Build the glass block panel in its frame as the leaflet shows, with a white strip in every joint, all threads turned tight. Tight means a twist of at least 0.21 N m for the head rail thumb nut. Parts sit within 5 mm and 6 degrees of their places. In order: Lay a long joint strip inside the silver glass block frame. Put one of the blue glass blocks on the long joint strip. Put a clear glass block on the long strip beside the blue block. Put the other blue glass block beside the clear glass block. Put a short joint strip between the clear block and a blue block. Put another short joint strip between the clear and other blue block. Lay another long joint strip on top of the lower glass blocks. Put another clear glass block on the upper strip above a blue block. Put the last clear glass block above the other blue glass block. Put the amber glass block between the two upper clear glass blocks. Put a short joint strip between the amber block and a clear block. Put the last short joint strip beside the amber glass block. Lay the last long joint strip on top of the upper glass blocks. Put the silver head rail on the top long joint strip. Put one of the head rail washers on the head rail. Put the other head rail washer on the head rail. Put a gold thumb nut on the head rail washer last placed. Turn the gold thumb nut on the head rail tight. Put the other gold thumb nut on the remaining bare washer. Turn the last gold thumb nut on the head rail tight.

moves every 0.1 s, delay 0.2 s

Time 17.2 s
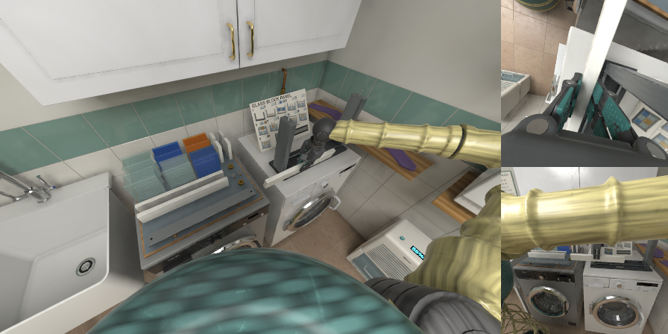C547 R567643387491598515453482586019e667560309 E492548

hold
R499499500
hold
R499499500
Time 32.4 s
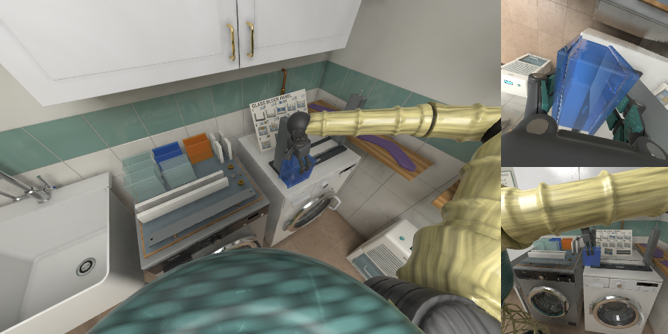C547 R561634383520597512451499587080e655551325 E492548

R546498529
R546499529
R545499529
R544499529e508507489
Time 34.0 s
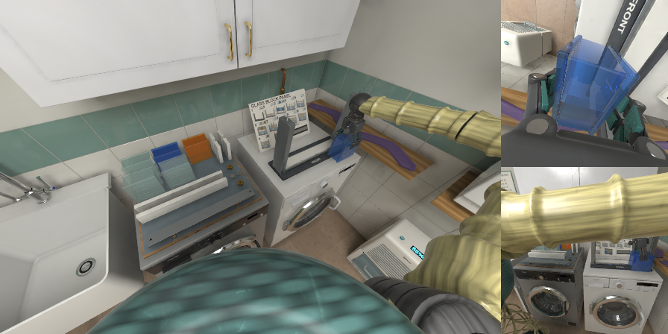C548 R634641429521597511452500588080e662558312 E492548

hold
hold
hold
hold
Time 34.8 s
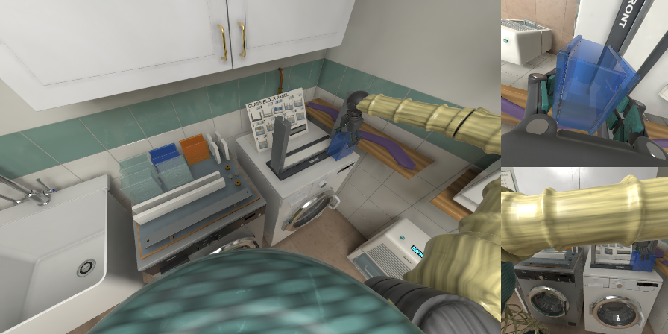C548 R628640428521597512452500588080e656557312 E492548

hold
hold
hold
hold
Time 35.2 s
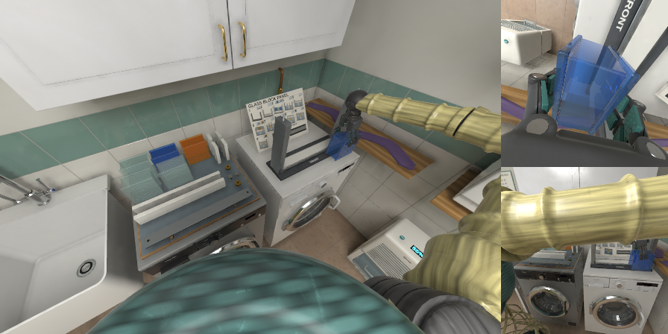C548 R627640428521597512452500588080e657556312 E492548

R494497507501500499500e498508505
R489498517e492506513
R483499527
R481498531
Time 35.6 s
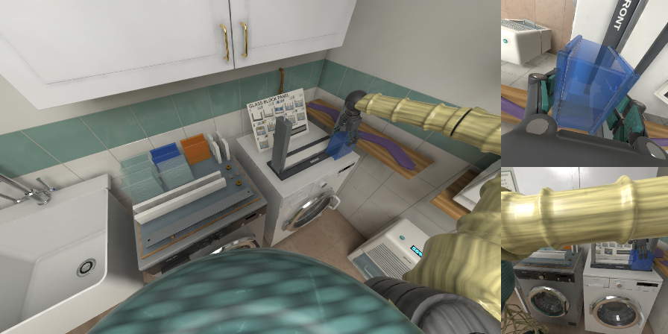C547 R627639431522597512452500588080e658557314 E492548

R480496531
R481496528
R484496522
R489496516
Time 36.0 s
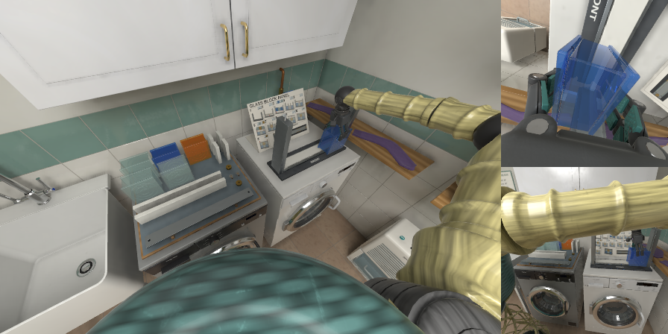C548 R620641446521597512452500588080e647556329 E492548

R496496511e494508508
R502497507e497507505
R508499505
R510500504
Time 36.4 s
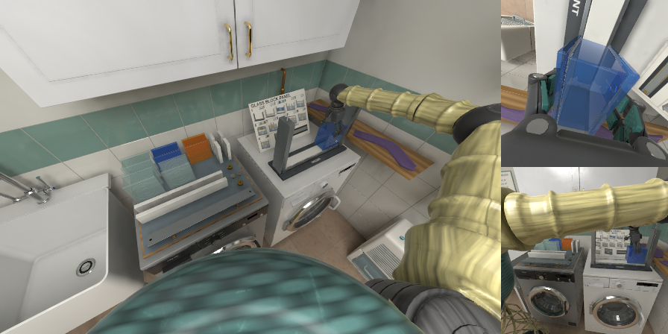C547 R621640453522597512452500588080e647557334 E492548

R509503502
R503504500
hold
hold
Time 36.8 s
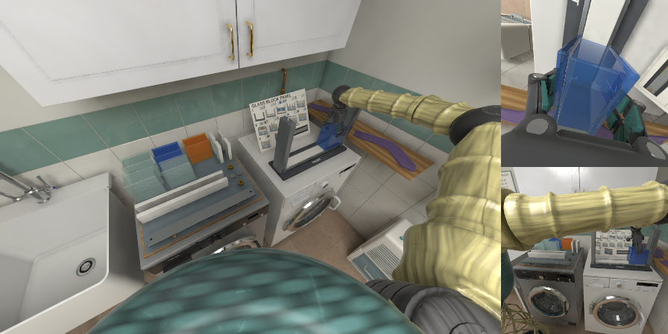C547 R624644454521597512452500588080e645558335 E492548

R495498499500499500522
R495497499
hold
hold
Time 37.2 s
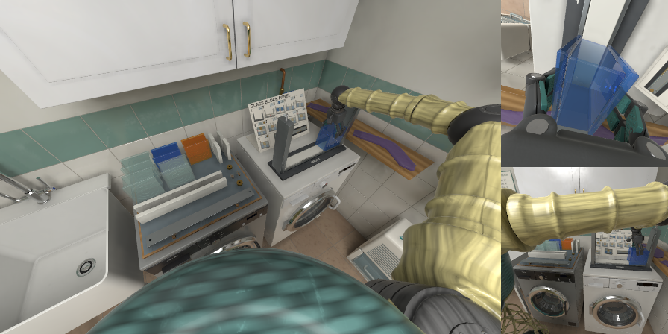C547 R622643454521597512451500587101e643558336 E492548

hold
hold
R504500499
R503492499
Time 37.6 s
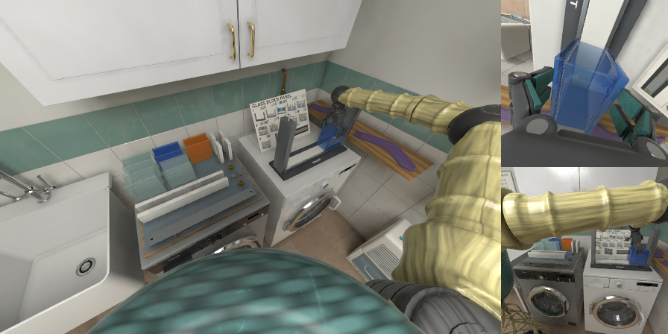C547 R624642455521597512451500587102e648558336 E492548

R498480499
R489467495500500500500e503491496
R480460490500500501500
R471458486499500502500
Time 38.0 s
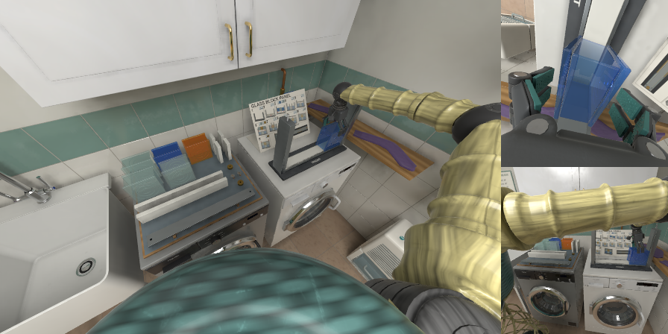C547 R622635453521597512451500587102e646555334 E492548

R465460482498500502500
R461465480498500502500e501487496
R460470480498500502500e500489497
R459474479e497488500
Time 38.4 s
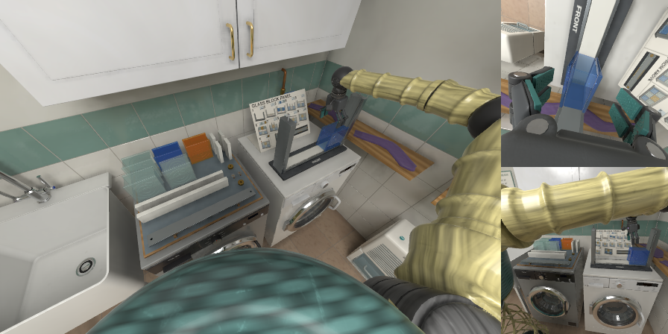C547 R609618447518598511451499587102e649548331 E492548

R457475479498500501500e494488503
R454476478497500501500e492489505
R452476478497500501500e490487506
R451475478498500501500e488485507
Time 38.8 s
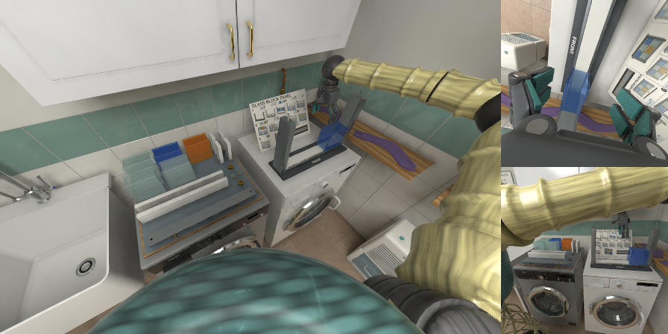C547 R591607438517598509451501587102e647543332 E492548

R454477478498500501500e488487507
R454477478497500502500e487487508
R454478478497500502500e485487509
R452479478498500502500e484487509
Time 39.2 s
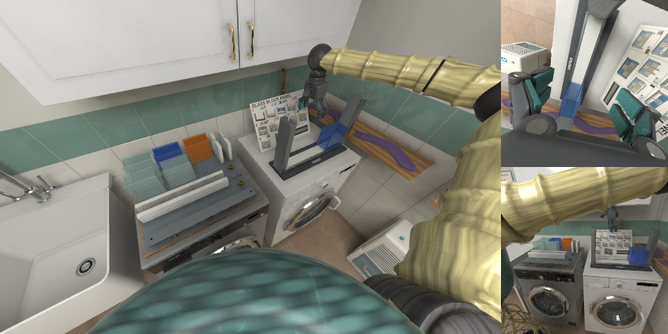C547 R571597429515599506451502587102e642537335 E492548

R451482477498500502500e482487510
R451486477e481487511
R449492478499501502503e479490513
R448499479e478493514
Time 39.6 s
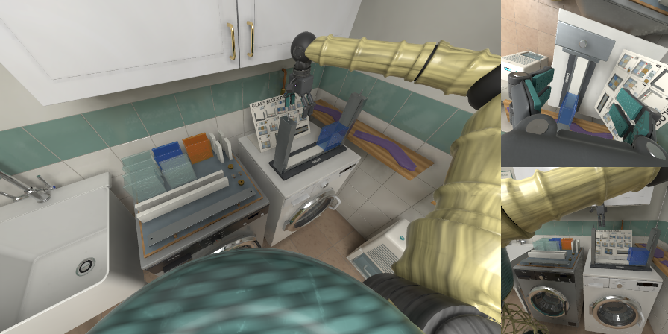C547 R550589419513599504451503587102e635531339 E492548

R449505480500501502500e477495515
R449510481e476497516
R449514482500500502500e474499517
R449517484501500503500e473501517
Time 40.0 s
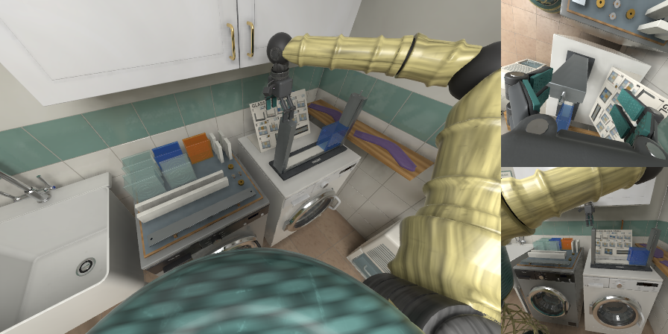C547 R528591410511599504452502588105e625528346 E492548

R450520485501500503500e472503517
R452522486e469505518
R452523487500500502500e468506518
R452524489499500503500e467508518
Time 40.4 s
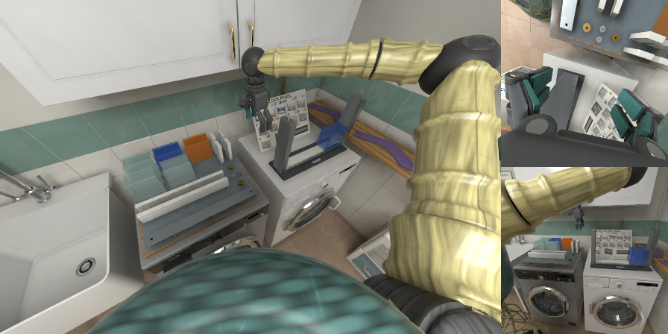C547 R506599404509599505452500588105e611529354 E492548

R452525489499499503500e466509517
R453526489500499503500e466510516
R453527489500500503500e465511515
R453525489501500504500e465513514
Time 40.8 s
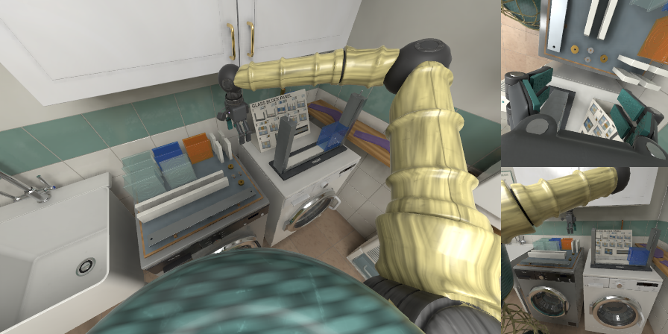C547 R485610399505600504451499587105e596532362 E492548

R452525489501499504500e465514513
R452524490501499504500e462514512
R451523491501500503500e459515511
R449520491501500503500e457514509
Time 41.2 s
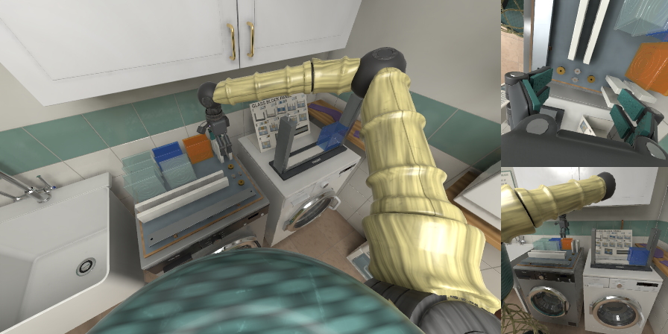C547 R464621395501600505451496587105e579538368 E492548

R448517493500500503500e455512507
R447514495499499501500e452512505
R446510498498499500500e448513503
R445507500498500500500e446514501
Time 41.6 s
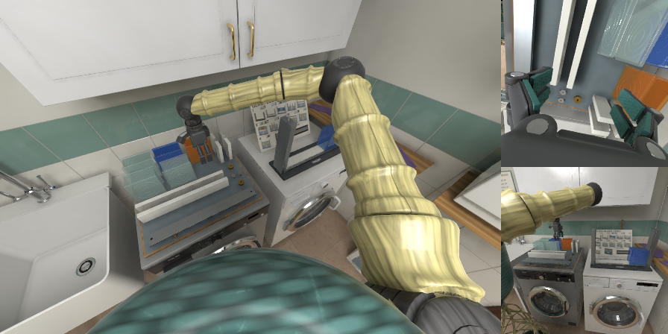C547 R445629392498600505451495587105e564542371 E492548

R447505501498500499500e446513498
R452503502e450509495
R458502502499499500500e457509494
R469500502e468507495
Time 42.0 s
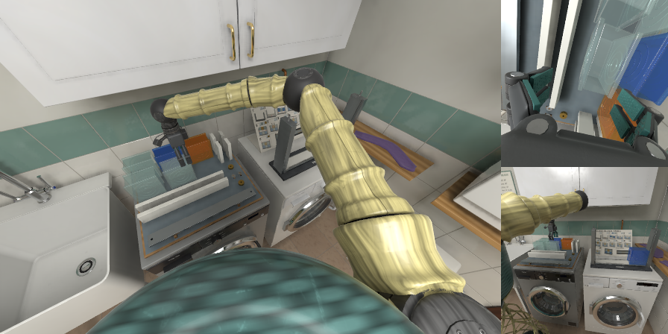C547 R419632392500600501450499587105e535549371 E492548

R479499502500500500500e478505496
R490499501e490500497
Re498499499
hold
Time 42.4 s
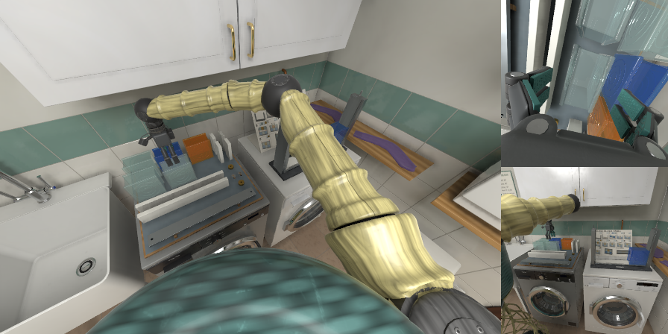C547 R408632393500600499450501587105e524551369 E492548

hold
hold
hold
R501501500
R503501501
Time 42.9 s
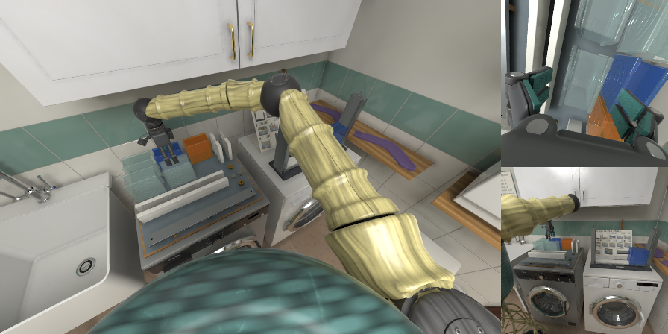C547 R409632393500600500450500587105e525551369 E492548

R504501501
R503501501
R502501500
hold
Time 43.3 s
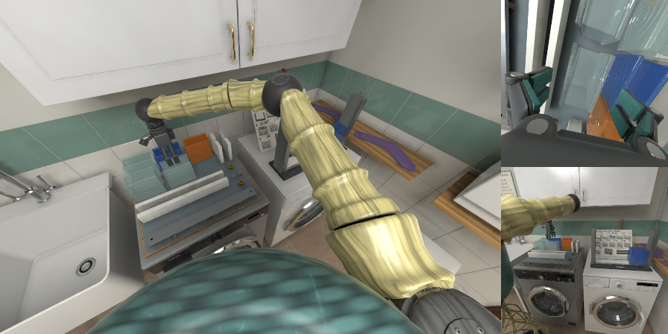C547 R410633393500600500450500587105e526551370 E492548

hold
R499502499
R499510499
R499520500e498512501
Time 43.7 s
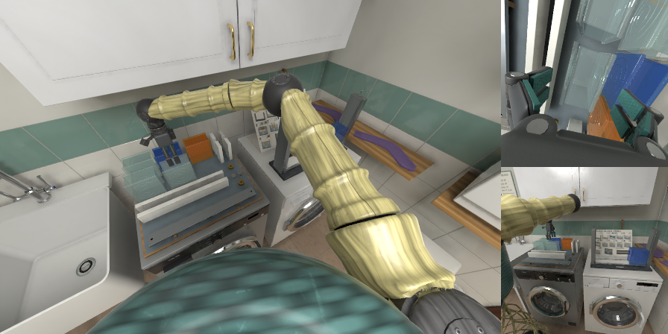C547 R410633393500600500450500587105e526551370 E492548

R500528500e497518502
R500531500500501500500e498517501
R500527500e497515501
R500521499
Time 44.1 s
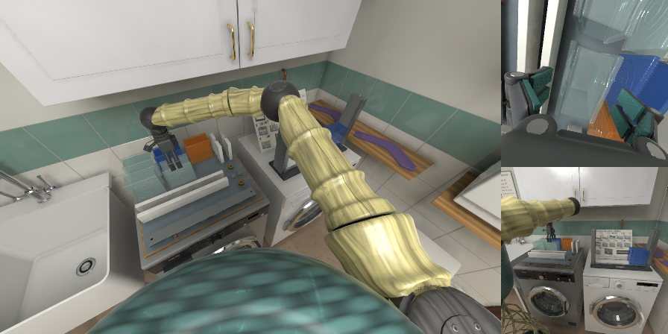C547 R410644393500600500450500587105e525558370 E492548

R500510500
hold
R500500500
R500500500500500500465
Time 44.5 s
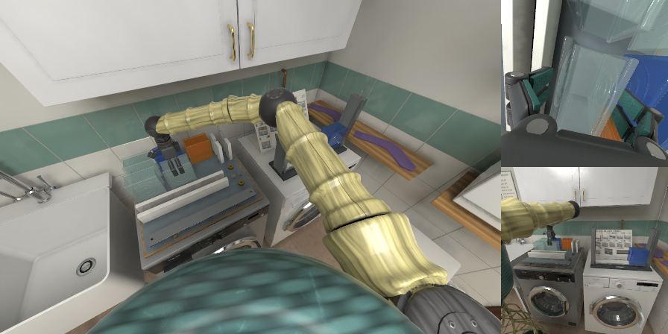C547 R410650393500600500451500587105e524561370 E492548

hold
hold
hold
R500500500
hold
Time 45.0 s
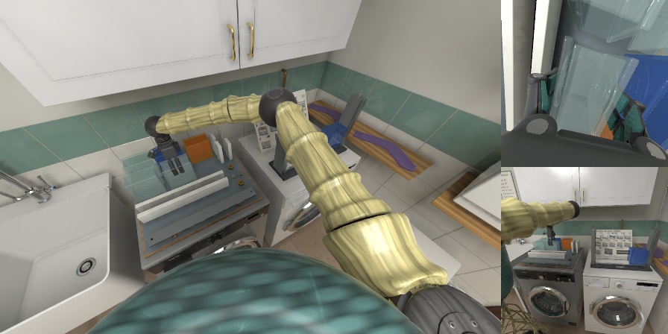C547 R410650393500600500451500587080e524561370 E492548

hold
R501492500
R503483500
R510471499e513485502
R519464497
R533460497
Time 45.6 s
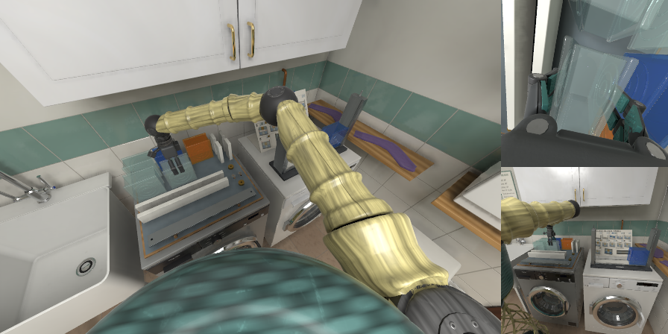C547 R411647393500600500451501587080e527558370 E492548

R544464497e547474504
R551473495500501500500e553483504
R554481493500501500500
R554487492
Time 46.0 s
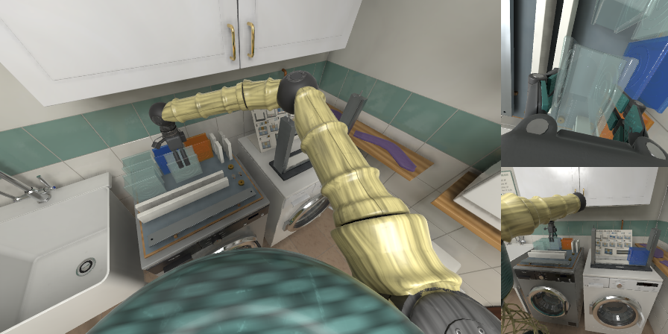C547 R426633392500600500451500587080e546548372 E492548

R554491490e552491498
R554495489e554495496
R555497490e553497494
R556497490500500500500
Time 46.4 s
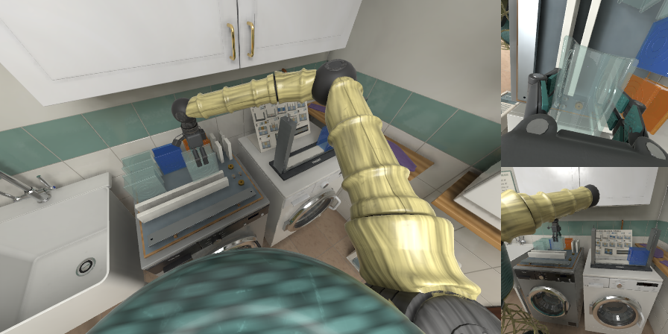C547 R450630388500600501451499587080e569544371 E492548

R555496490
R555496490e553497486
R555497490e555501484
R555498491500500500500e552502482
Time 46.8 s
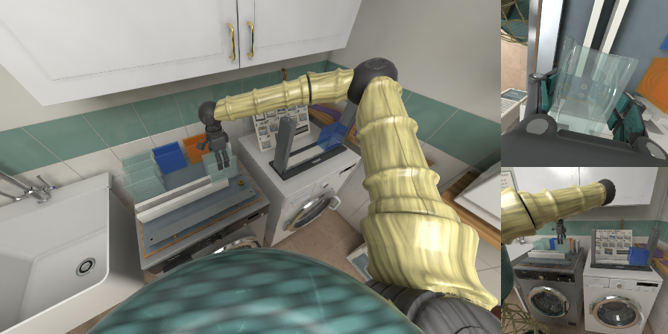C547 R473631384499600501451499587080e592542366 E492548

R555498491501500500500
R555498490
R555498491501500500500e551503473
R555500492e551507471
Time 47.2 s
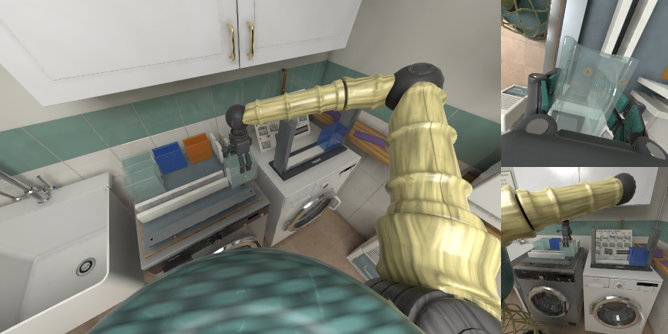C547 R494632380499600502451498587080e609543359 E492548

R555500493e550507468
R555499495501500500500e548506465
R555499496e546508463
R554499500e542510463
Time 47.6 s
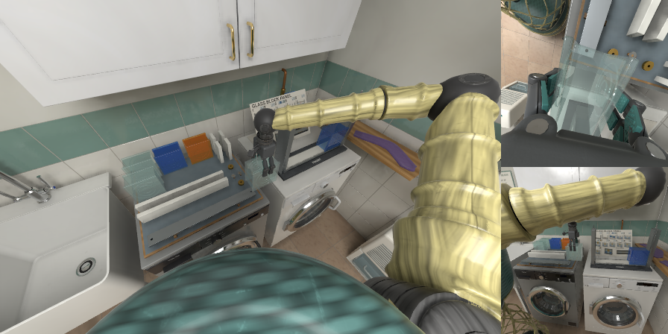C547 R521634376499600503451497587080e637546342 E492548

R554500504500500499500e539511463
R554500510
R553500516
R550499521500500500500
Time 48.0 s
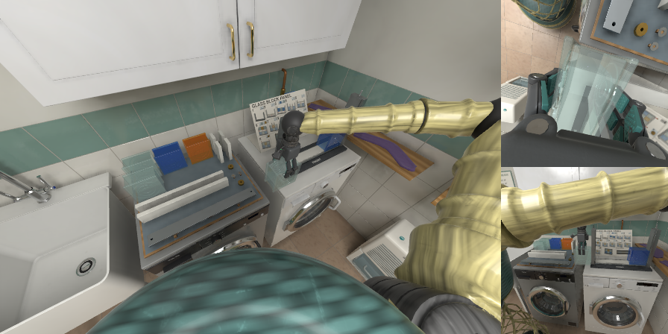C547 R545635377500600503451497587080e655551325 E492548

R548499525499500499500e518509477
R546499530499500499500e513509483
R545500532e510508487
R545499532500500500500
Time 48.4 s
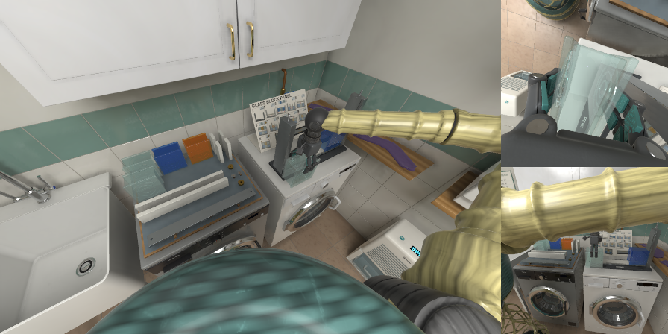C547 R567637387500600502451498587080e663554315 E492548

R544499530
R544498531500500499500
R543498530
R540498527500501499500e500504500
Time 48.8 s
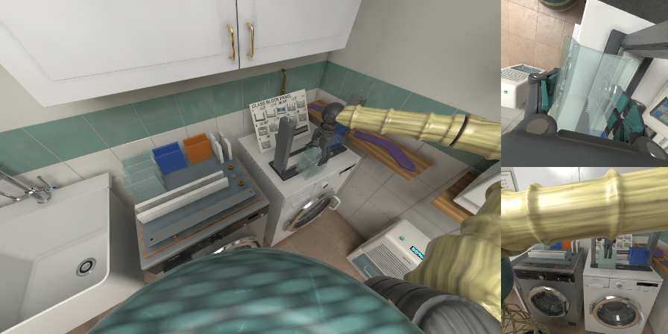C547 R587639400499600501451499587080e665557311 E492548

R535497524e501505499
R526496518
R516495512
R506495505
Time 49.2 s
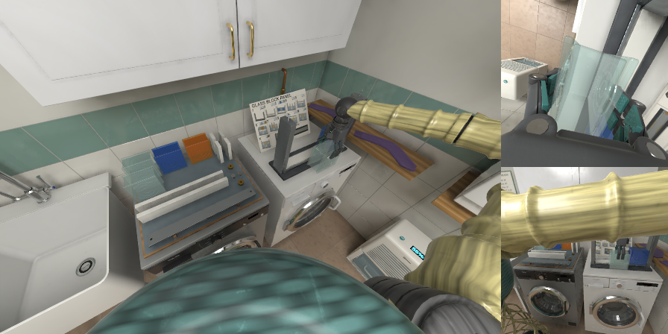C547 R604640412500600500452500588080e666558310 E492548

hold
R497494499
hold
hold
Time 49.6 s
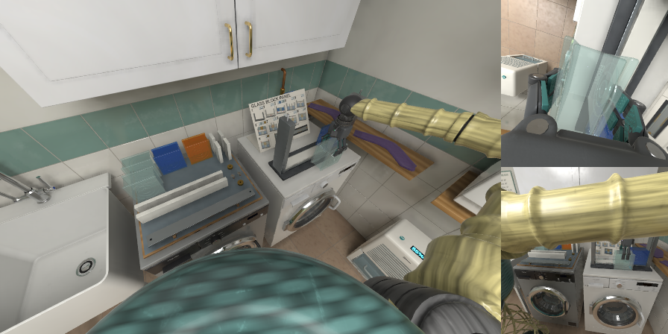C547 R606641414500600500452500588080e664558311 E492548

hold
R497494499
R496494498
R497494498
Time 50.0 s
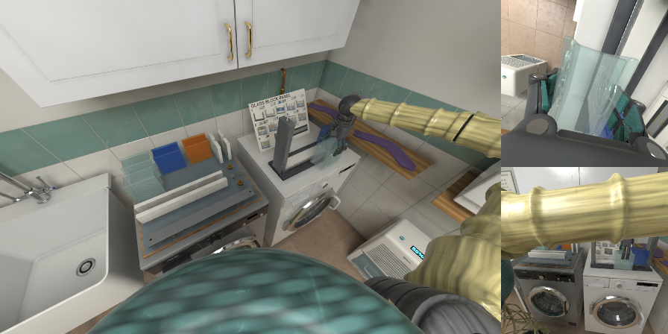C547 R606640414500600500452500588080e664558311 E492548

hold
hold
hold
R497497508
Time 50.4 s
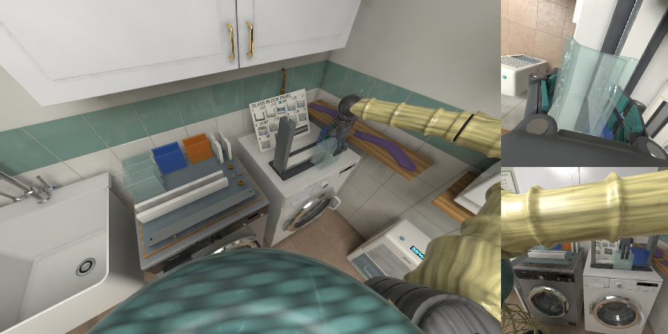C547 R607640414500600500452500587080e666557311 E492548

R492497517
R485497525
R481496529
R478494530e477499530
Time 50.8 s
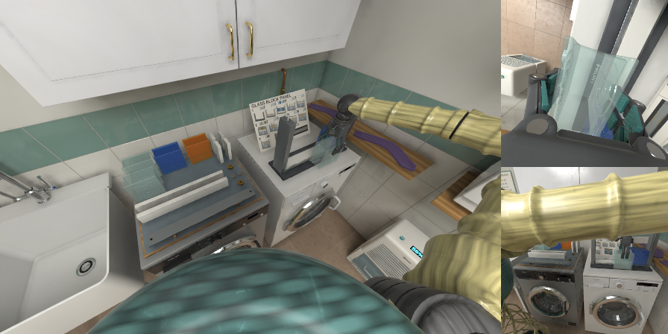C547 R604641419500600500452500588080e660556318 E492548

R479494527
R484495521
R489495515
R492496510
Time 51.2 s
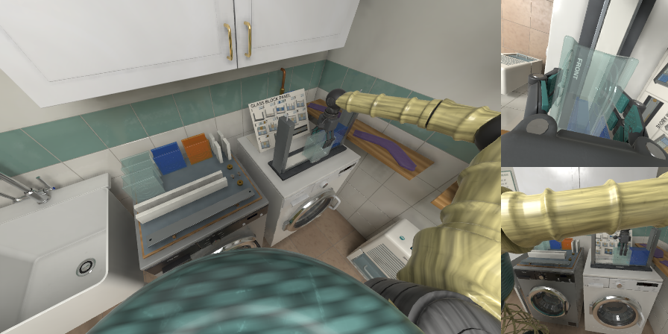C548 R596641432500600500452500588080e650555329 E492548

R496498507
R500502504
R502504500
R500501498
